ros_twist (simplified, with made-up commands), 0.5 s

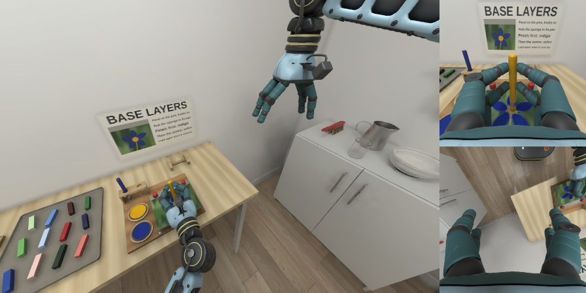R 465 -233 387, 0 0 -100, 0 100 0, 112, tips 19 -66 131, 19 66 131, -19 66 131, -19 -66 131. L 473 98 124, 92 38 0, 38 -92 0, 7, tips 19 12 130, 19 -12 130, -19 -11 131, -19 12 131. Base. Camera 138 -15 547, 79 -12 -60, -16 -99 0

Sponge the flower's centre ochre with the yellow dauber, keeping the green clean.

right_twist: {linear: {x: 0.000, y: 0.000, z: 0.000}, angular: {x: 0.00, y: 0.00, z: 0.00}}
right_gripper: {position: 0.112}
right_thumb: {thumb_x: 0.000, thumb_y: 0.000, thumb_z: 0.000}
right_index: {index_x: 0.000, index_y: 0.000, index_z: 0.000}
right_middle: {middle_x: 0.000, middle_y: 0.000, middle_z: 0.000}
right_ring: {ring_x: 0.000, ring_y: 0.000, ring_z: 0.000}
left_twist: {linear: {x: -0.016, y: 0.016, z: 0.000}, angular: {x: 0.00, y: 0.00, z: 0.00}}
left_gripper: {position: 0.000}
left_thumb: {thumb_x: 0.000, thumb_y: 0.000, thumb_z: 0.000}
left_index: {index_x: 0.000, index_y: 0.000, index_z: 0.000}
left_middle: {middle_x: 0.000, middle_y: 0.000, middle_z: 0.000}
left_ring: {ring_x: 0.000, ring_y: 0.000, ring_z: 0.000}
cmd_vel: {linear: {x: 0.000, y: 0.000}, angular: {z: 0.000}}
